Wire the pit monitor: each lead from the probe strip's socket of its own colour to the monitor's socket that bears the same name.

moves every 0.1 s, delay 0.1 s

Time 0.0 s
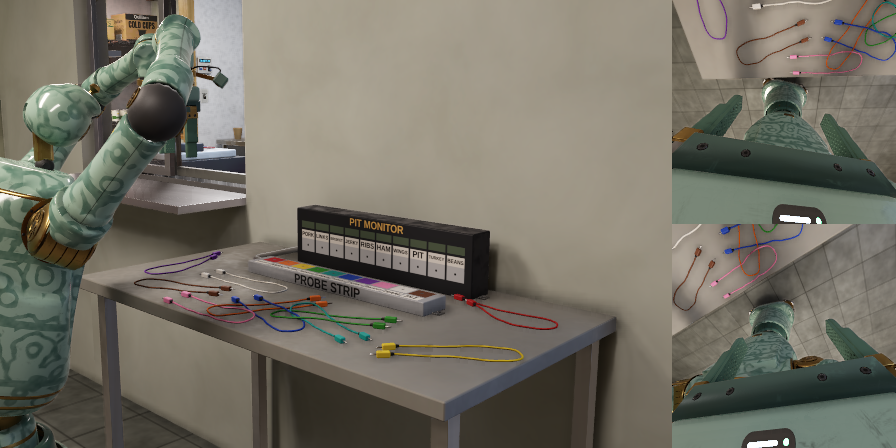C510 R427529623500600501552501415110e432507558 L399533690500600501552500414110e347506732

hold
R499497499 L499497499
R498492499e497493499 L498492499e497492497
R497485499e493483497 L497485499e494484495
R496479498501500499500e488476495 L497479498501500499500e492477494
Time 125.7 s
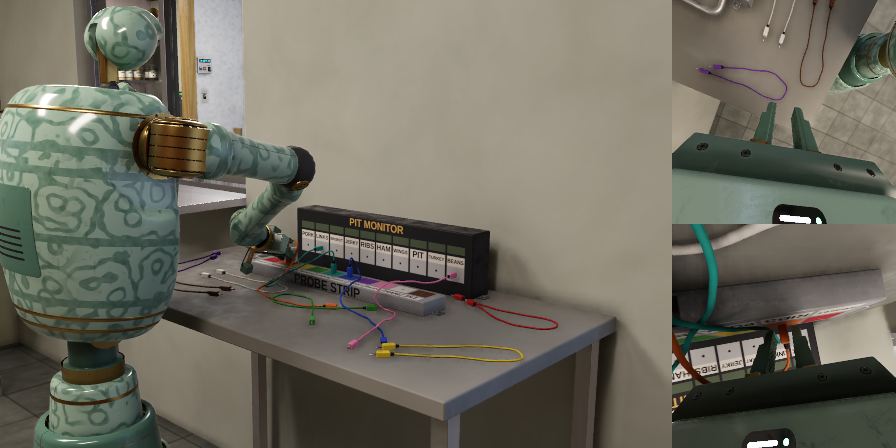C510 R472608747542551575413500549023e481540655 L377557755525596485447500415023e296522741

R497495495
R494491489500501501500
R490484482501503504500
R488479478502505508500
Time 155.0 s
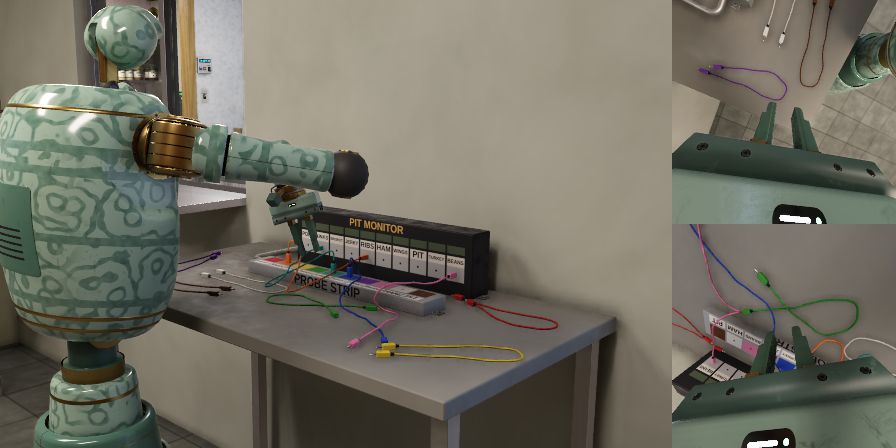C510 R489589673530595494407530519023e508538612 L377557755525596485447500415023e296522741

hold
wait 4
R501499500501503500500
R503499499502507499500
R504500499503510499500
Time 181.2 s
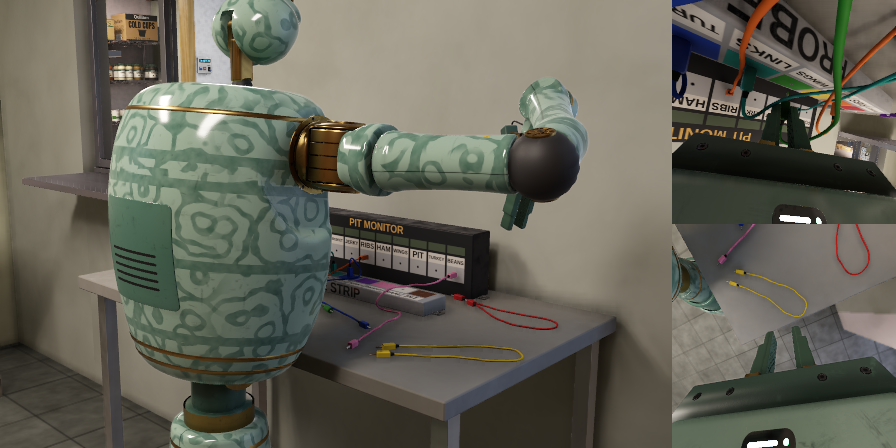C510 R581557577484595525583500555023e570522496 L493603727525550583404500529011e425533703

L499505500e497509499
L500505500e499507499
L500504500
L499505499
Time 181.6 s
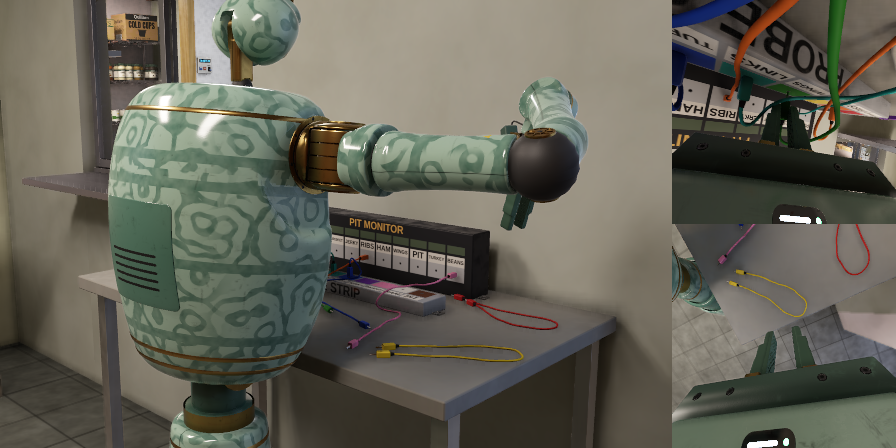C510 R581557577484595525583500555023e570522496 L493605727525550583404500529011e424537702

L499506500
hold
hold
hold
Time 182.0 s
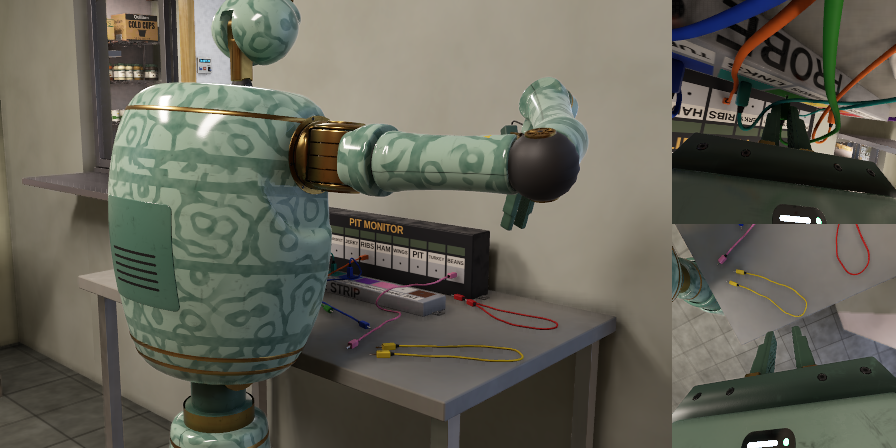C510 R581557577484595525583500555023e570522496 L493607727525549583404500529011e424538702

L500505500
L500509500499500501500
L500511500498500501500
L499513500
L499514500
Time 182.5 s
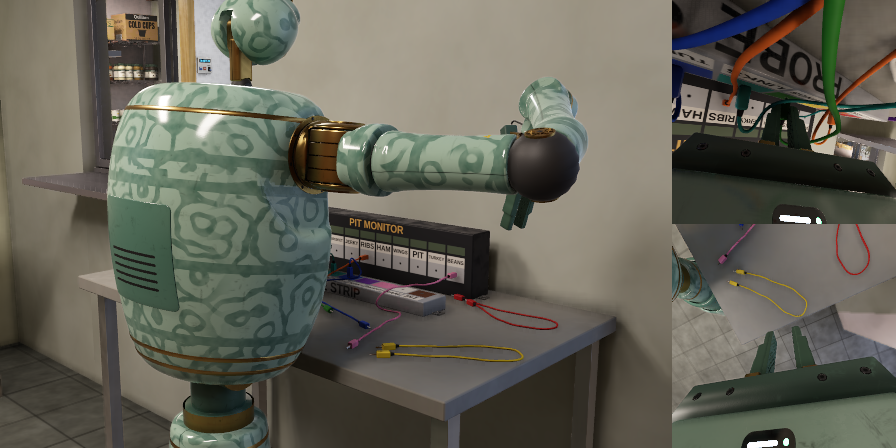C510 R581557577484595525583500555023e570522496 L493607727524549584404499528011e424539702

L499513500497500501500
hold
hold
hold
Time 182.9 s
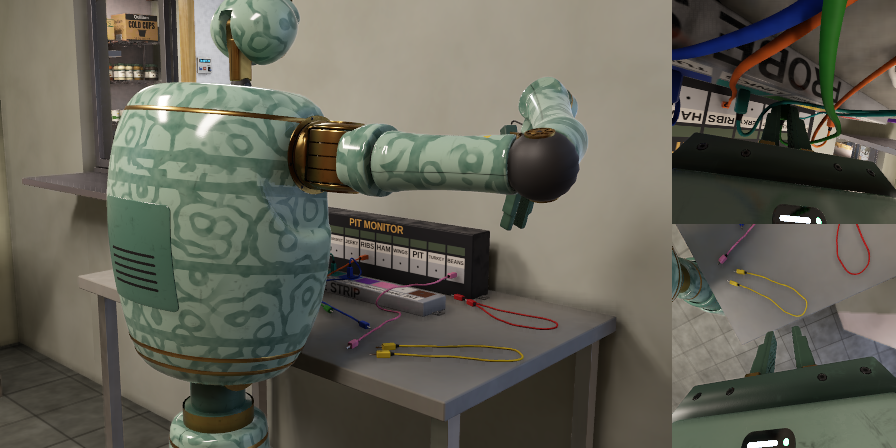C510 R581557577484595525583500555023e570522496 L493608727525549584404500528011e425539702

L499509500
L499505500
L500503499
L500501499497500501512
hold
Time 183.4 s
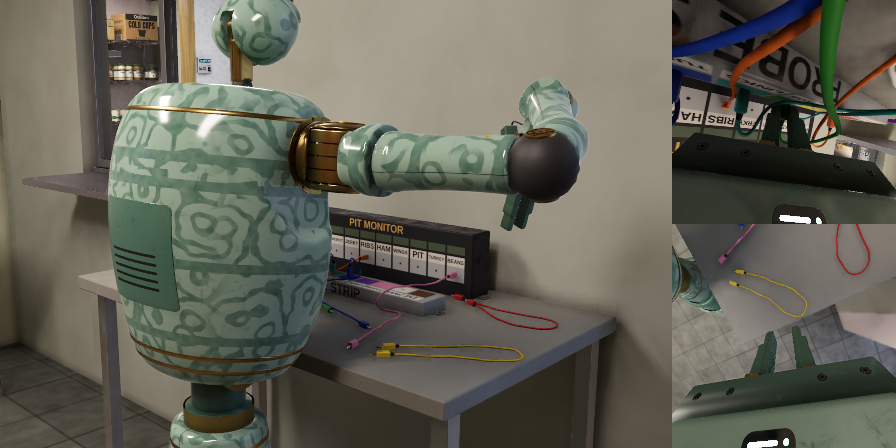C510 R581557577484595525583500555023e570522496 L493608727524550583404500528011e424539702

L500499500
hold
L499499499
L499496495
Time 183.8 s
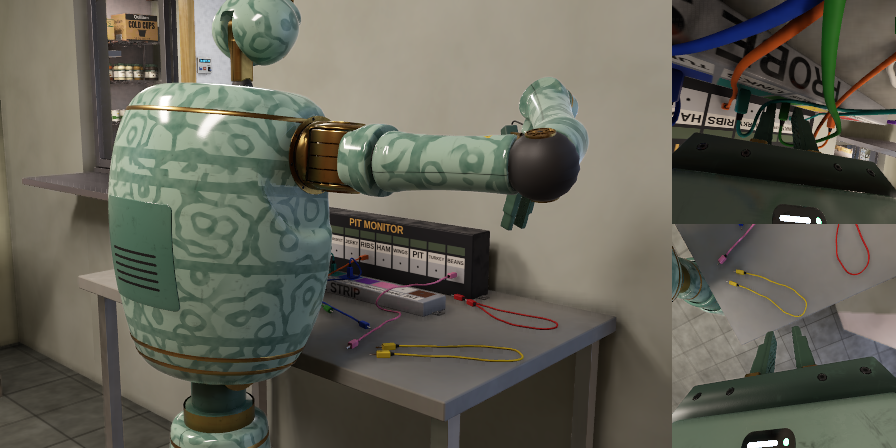C510 R581557577484595525583500555023e570522496 L493609727524551582404499528023e424539702

L497491489
L495483481497500499500
L493475474494499498500e489488502
L492470471489498496500e487482502
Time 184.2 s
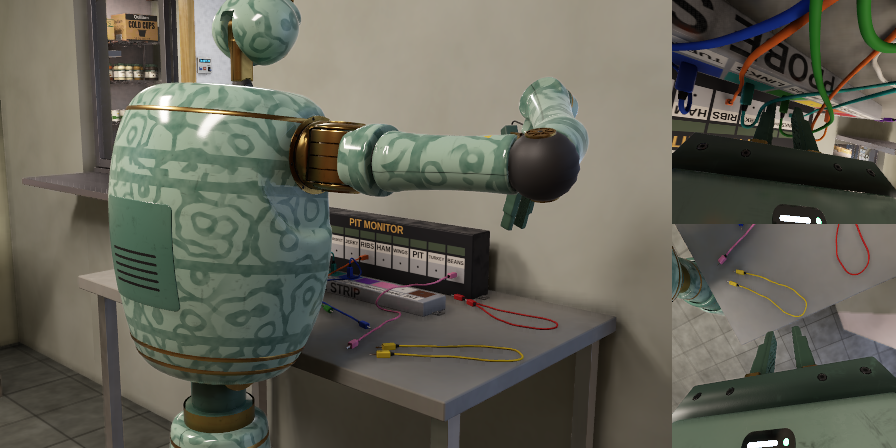C510 R581557578484595525583500555023e570522496 L492605722525553581404500529023e422537702

L493468471485497495500
L496472471483496495500
L500478471482496495500
L504485470482495495500
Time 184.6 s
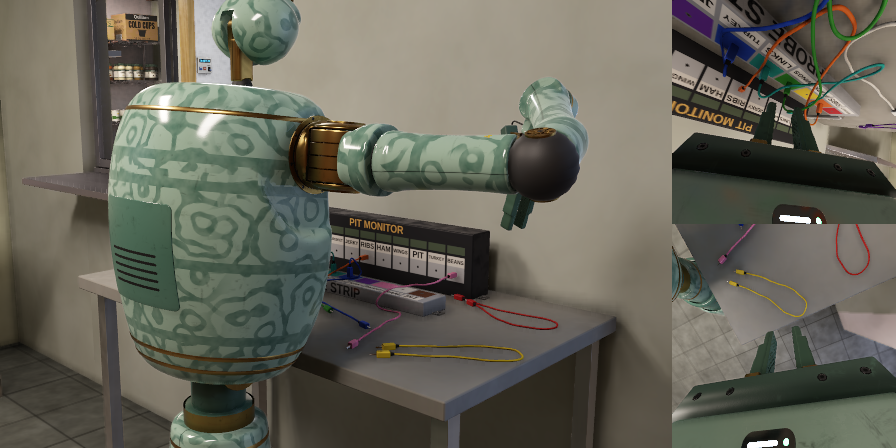C510 R581557577484595525583500555023e570522496 L489592710525566570404512524023e415529703

L508490467482495496500
L513496464482495496500
L516500462482495496500
L517503462482495497500
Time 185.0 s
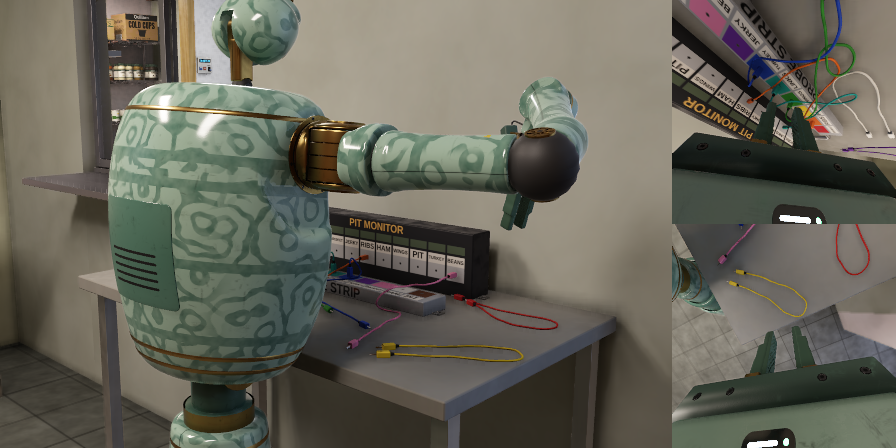C510 R581557577484596525583500555023e570522496 L492588696526581553403523513023e418525703

L517503461482495497500
L517503461482494498500
L517502461482494498500
L517502461482495498500
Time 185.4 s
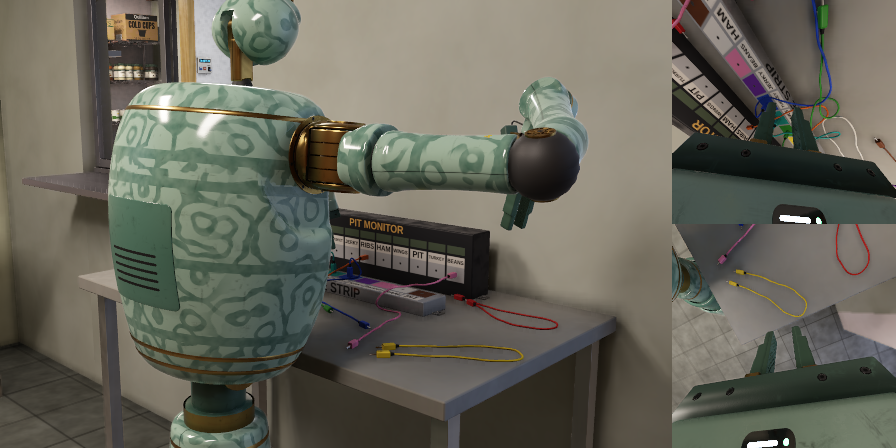C510 R581557577484596525583500555023e570522496 L499589679526591532404528498023e427525703

L516502461482495498500
L517502461483494499500
L517502461483494500500
L517503461482494500500
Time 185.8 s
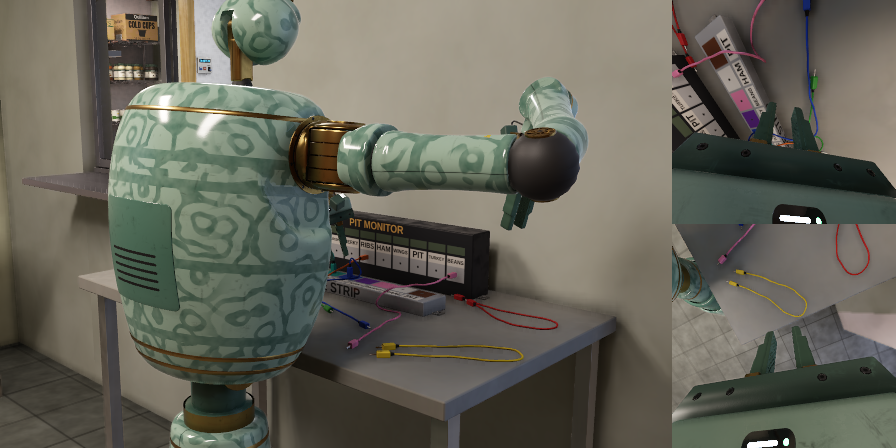C510 R581557577484596525583500555023e570522496 L507590660526596507406526480023e438528701

L516504462482494500500
L513509466482494500500
L512514470482494501500
L510521473482494502500
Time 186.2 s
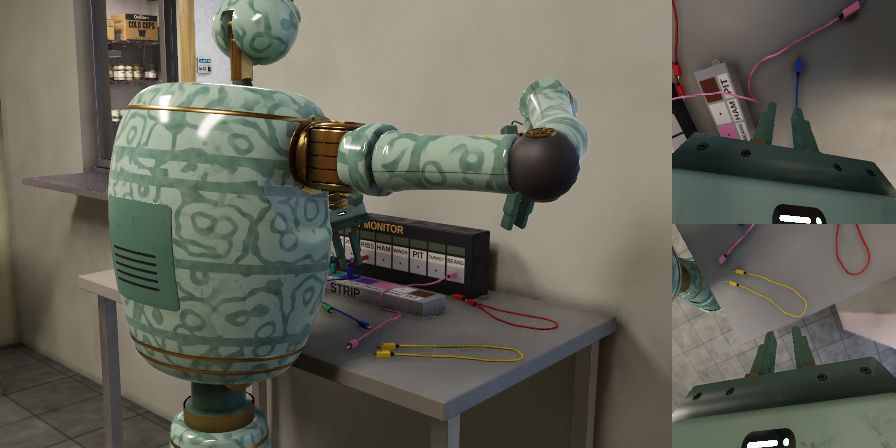C510 R581557577484596525583500555023e570522496 L513592646525596487408520467023e443533699

L509526477483495502500
L507527481485495501500
L505525485487495501500
L502520490490497501500
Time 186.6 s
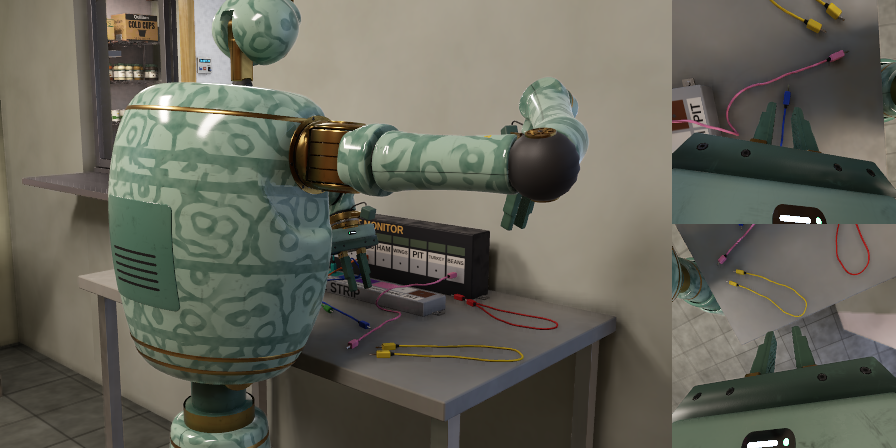C510 R581557577484596525583500555023e570522496 L517602636524591465410507457023e445545696

L501513494493498501500
L501506497
hold
hold
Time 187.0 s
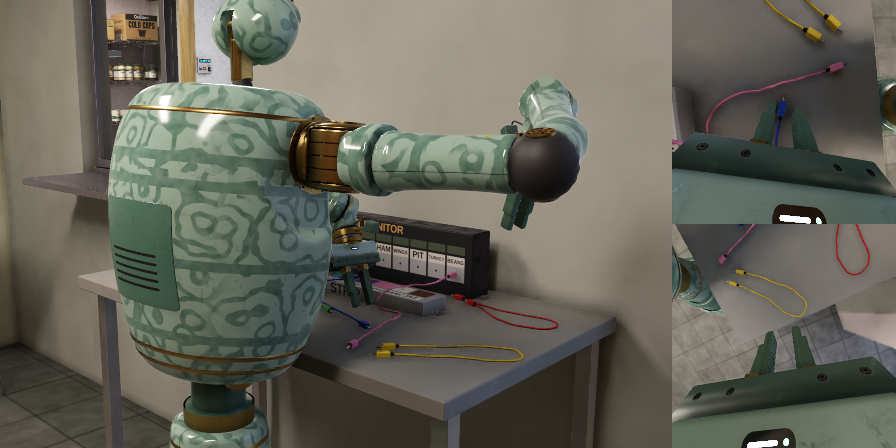C510 R581557577484596525583500555023e570522496 L518609633524587456412500453023e444552694

hold
hold
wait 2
L500506499
L500513499500499500500
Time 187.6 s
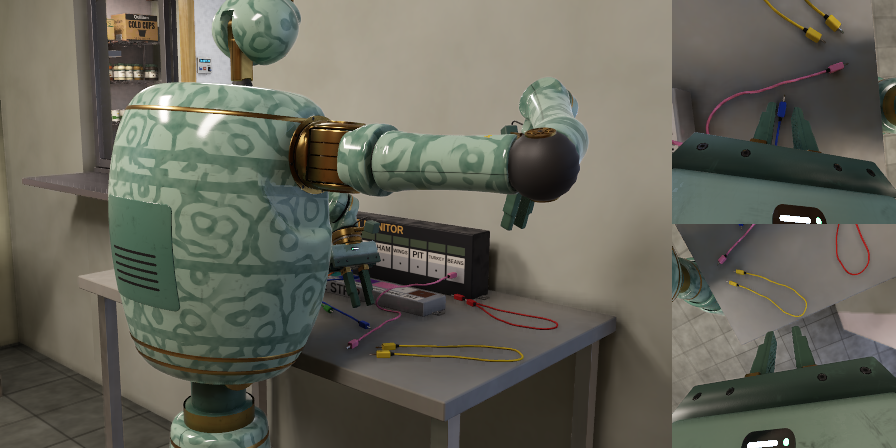C510 R581557577484595525583500555023e570522496 L519609633524587457412501453023e444552694

L500518499
L499519499
L499516499
L499513500
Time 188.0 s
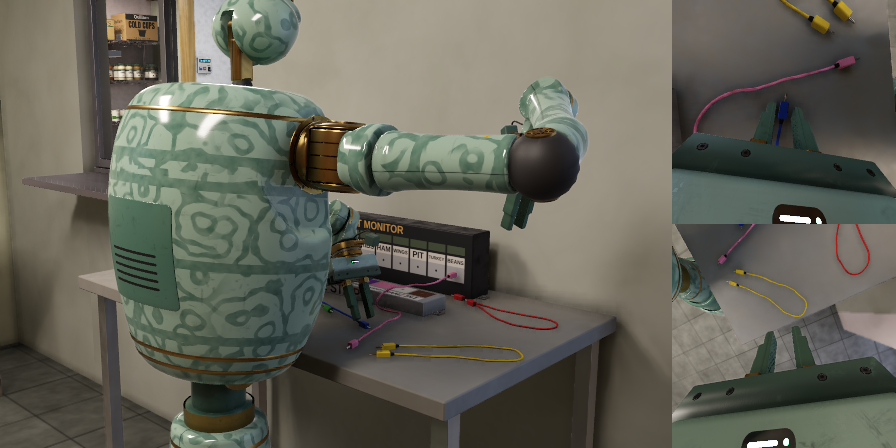C510 R581557577484595525583500555023e570522496 L519616632524587457412500452023e443556692

L500509500
hold
L500503500
L500503500500499500477
hold
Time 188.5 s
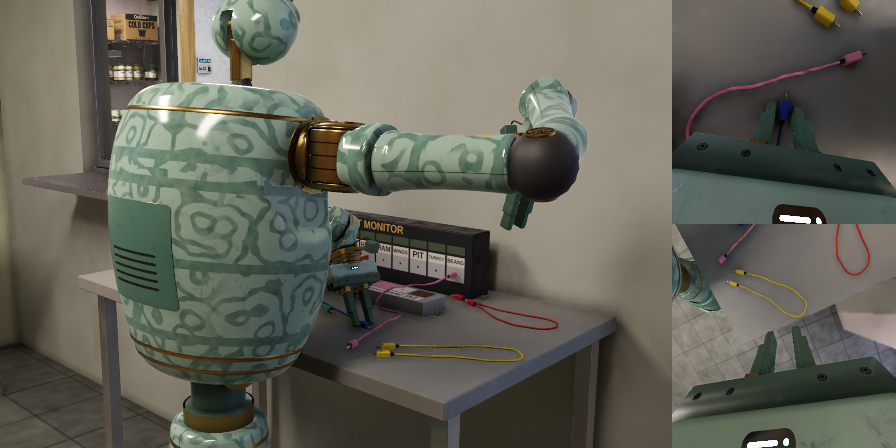C510 R581557577484595525583500555023e570522496 L519619633524587457412501452023e443558691

hold
hold
hold
hold
hold
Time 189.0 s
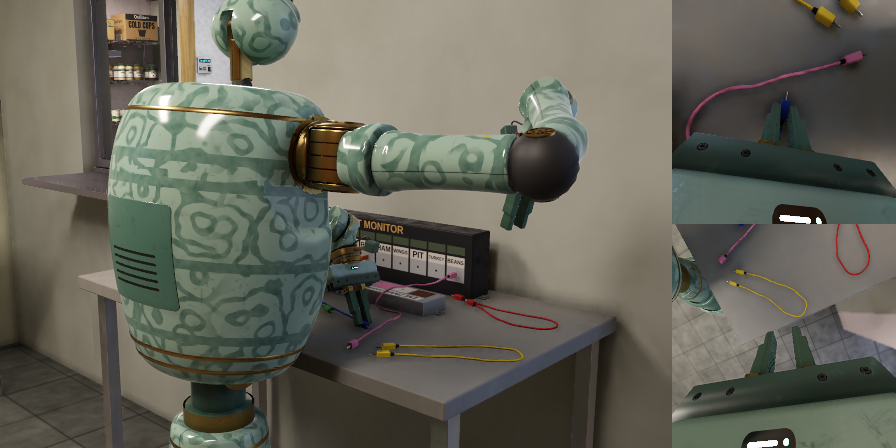C510 R581557577484596525583500555023e570522496 L519619633525587456412501452011e443558691

hold
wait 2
L500496499
L500488500
L503474504501496502500
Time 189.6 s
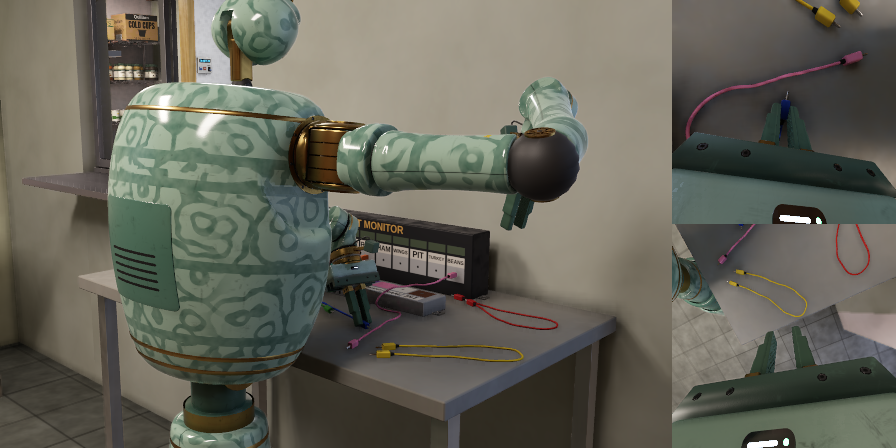C510 R581557577484596525583500555023e570522496 L519619633525587457413501452011e443558691

L505464508501492503500
L508464513502488504500
L510468516503484506500
L511472517503483506500
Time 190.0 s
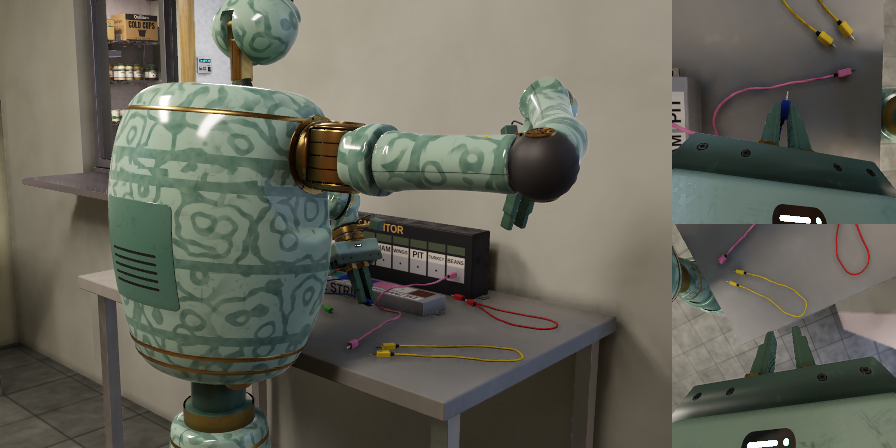C510 R581557577484595525583500555023e570522496 L521604637526589463420498440011e446546695

L511474517503483505500
L511474517503482504500
L511474518504482504500
L511476518503482504500
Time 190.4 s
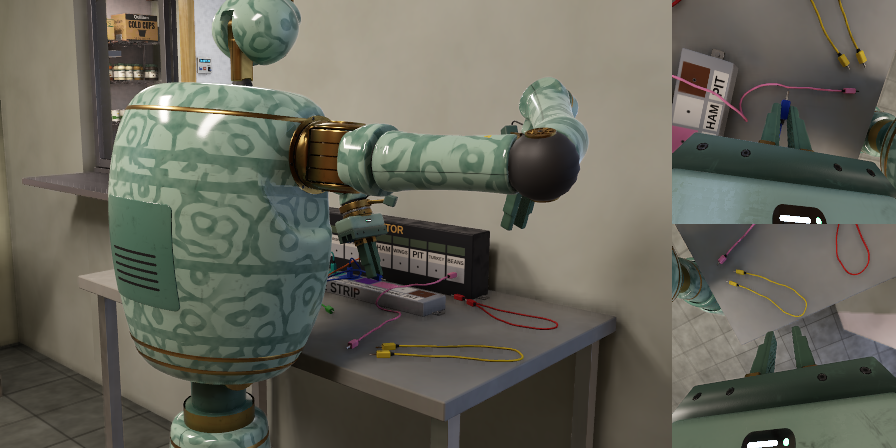C510 R581557577484595525583500555023e570522496 L525594643528592472437496423011e448537696

L512478519503482503500
L513482521503481502500
L514487523503481502500e508480497
L516492525503482501500
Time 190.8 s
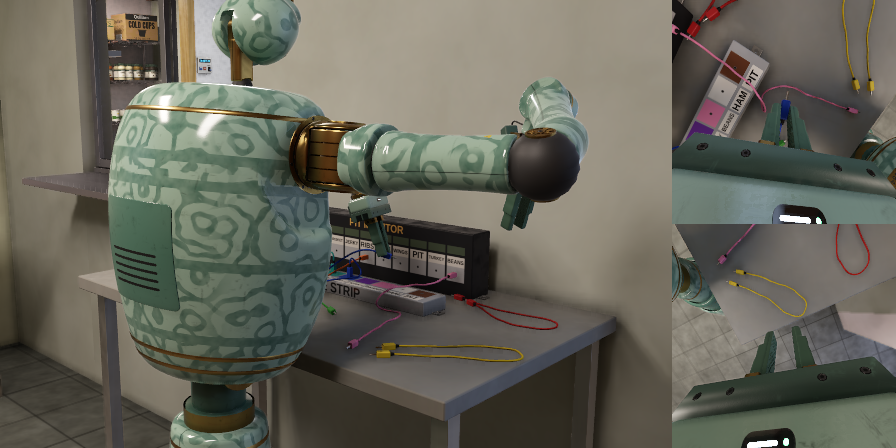C510 R581557577484595525583500555023e570522496 L531585652529594485460497408011e452528696

L517494527503482500500
L517497528503481500500
L517497528503481499500
L518497529502481499500
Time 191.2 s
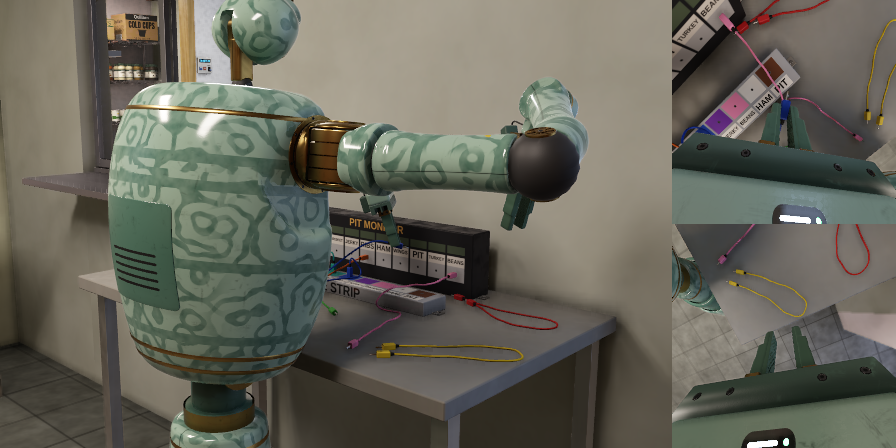C510 R581557577484596525583500555023e570522496 L539582664531595498491501400011e456522694

L518497528502482498500
L517498528503482497500
L517498528503482497500
L516500527502481497500
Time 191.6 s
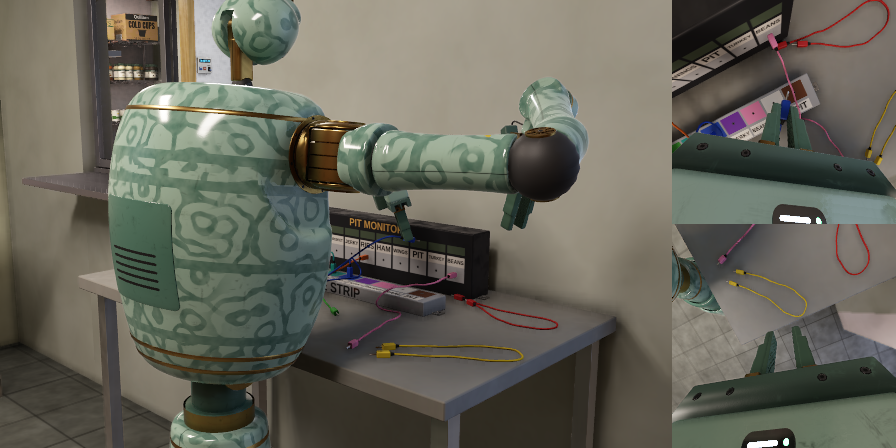C510 R581557577484596525583500555023e570522496 L547581677532594510518504402011e460521691

L515504524502481496500
L513510520503482495500
L510516515503483495500
L508523511502482494500
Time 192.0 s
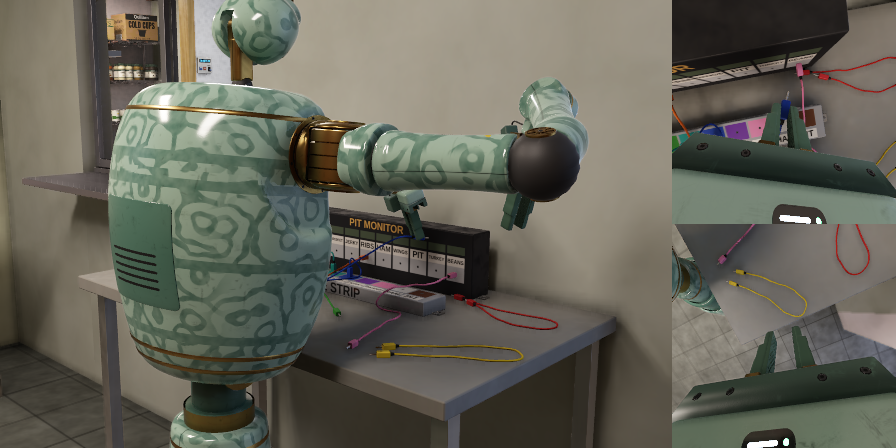C510 R581557577484596525583500555023e570522496 L553583686533592520541505409011e464522689

L507527509502483494500
L505527508502485494500
L504526506502488495500
L504525505501491496500e507513493
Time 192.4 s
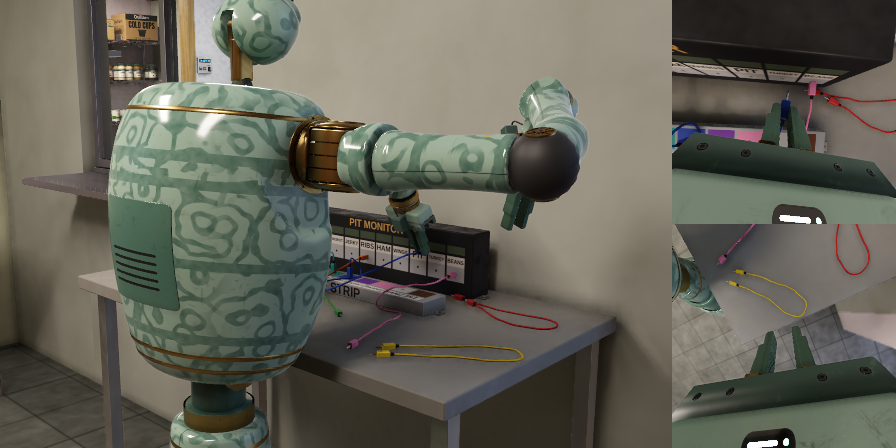C510 R581557577484596525583500555023e570522496 L556594690534589531563503422011e468528686

L505523505501493497500e507512492
L504519505501496498500
L503515504
L501508502
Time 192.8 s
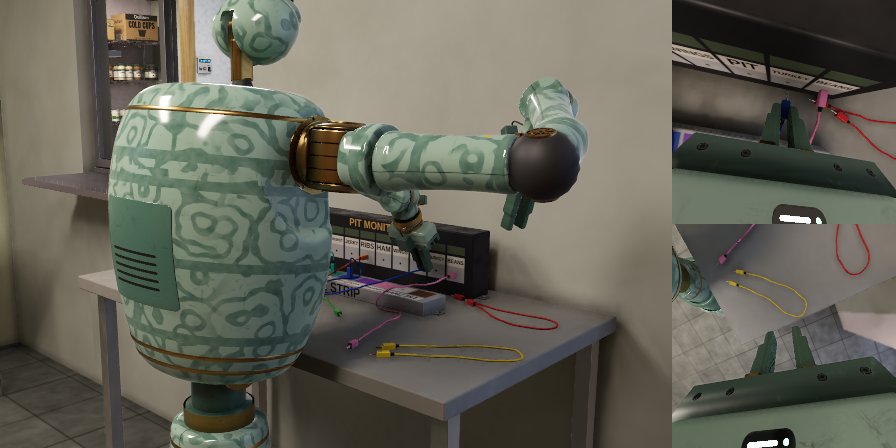C510 R581557577484596525583500555023e570522496 L558604693535587536571501430011e471534683

L500502500
hold
hold
hold
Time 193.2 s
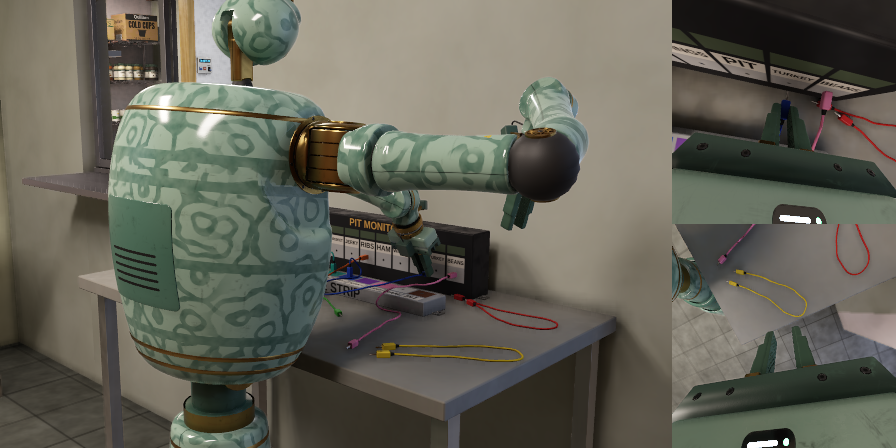C510 R581557577484595525583500555023e570522496 L559606693535586536571501430011e471536682

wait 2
L502499502
L503499505500499499500
L504500505
L504500504
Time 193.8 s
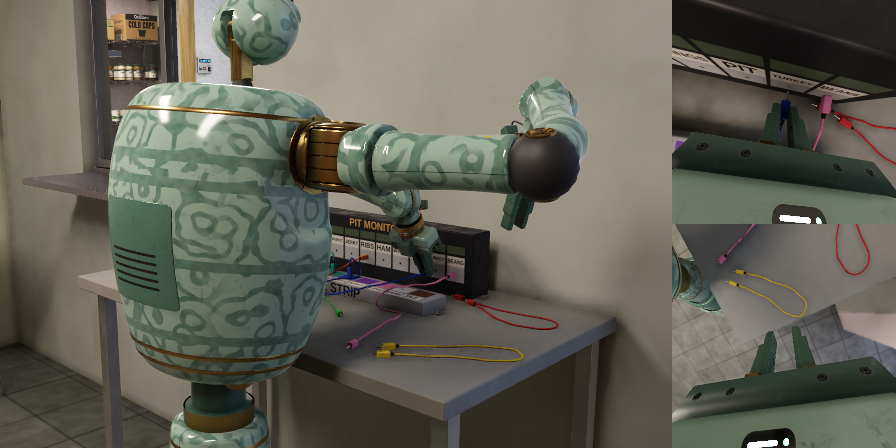C510 R581557577484595525583500555023e570522496 L560606695535586536572500430011e472536681

L503499503
L503499504
L503499504
L503500504
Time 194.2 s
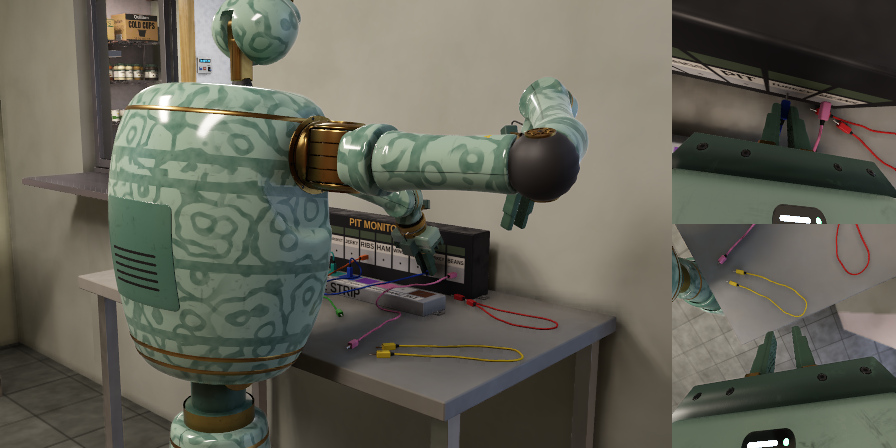C510 R581557577484595525583500555023e570522496 L561606696535586536572500430011e473537680

hold
hold
hold
L503500504
L506500507501500500500
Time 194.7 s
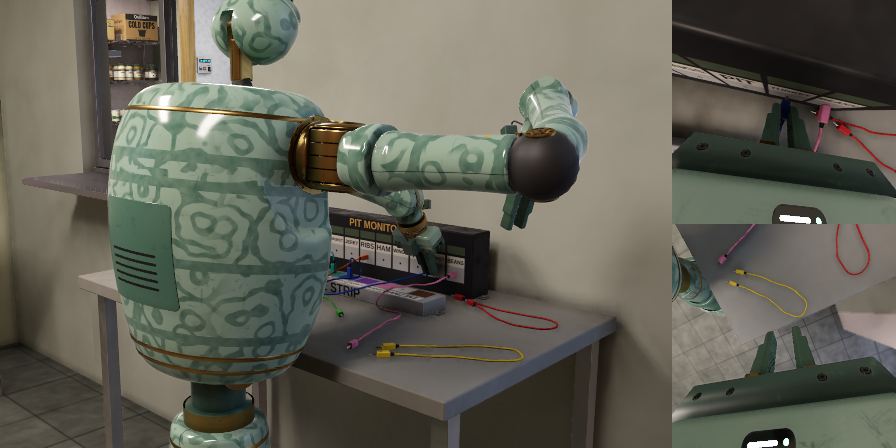C510 R581557577484595525583500555023e570522496 L562606697535586536572500430011e473537680

L507500508501500499500
L507500508
hold
hold
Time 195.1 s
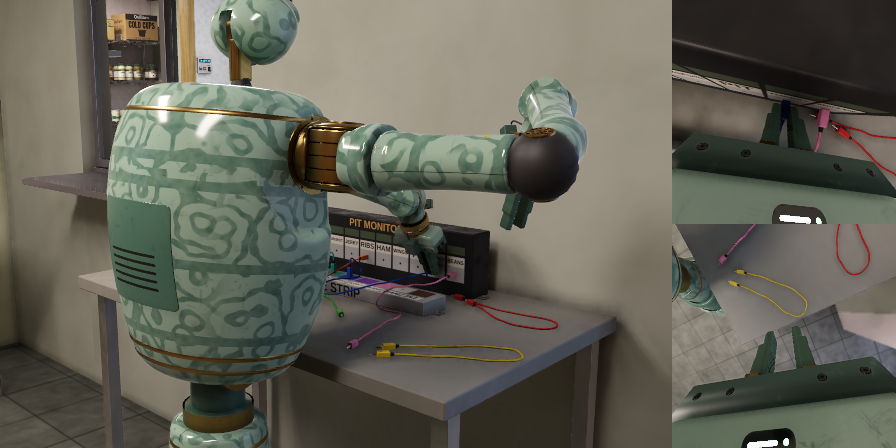C510 R581557577484595525583500555023e570522496 L563606698535586536572500430011e475538678

hold
L503499505
L502499503502500498500
L501499501
L500499500501500499512
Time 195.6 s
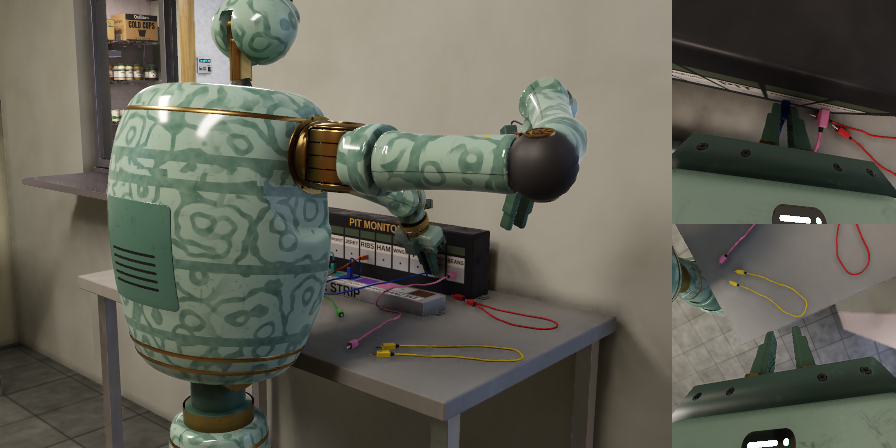C510 R581557577484595525583500555023e570522496 L563606698535586536572500430011e474538678

hold
hold
hold
L499498500
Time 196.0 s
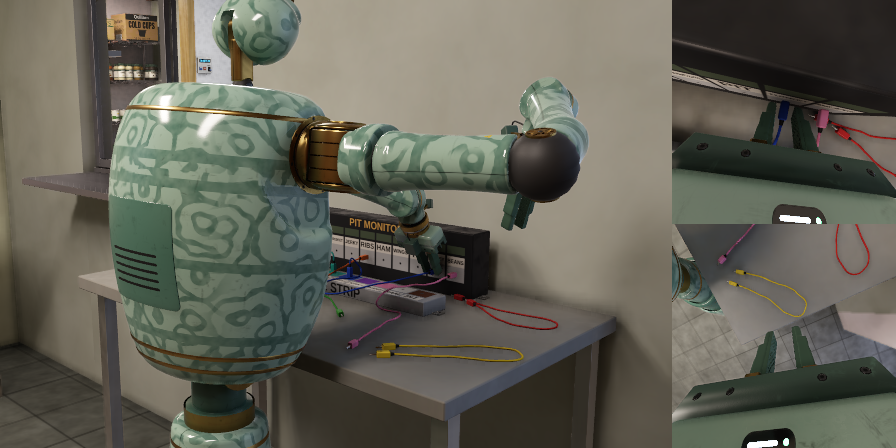C510 R581557577484595525583500555023e570522496 L563606698536586537572500430023e474538679

L499493500
L498485499500501500500
L497474496500504502500
L495465494500508504500e493476510
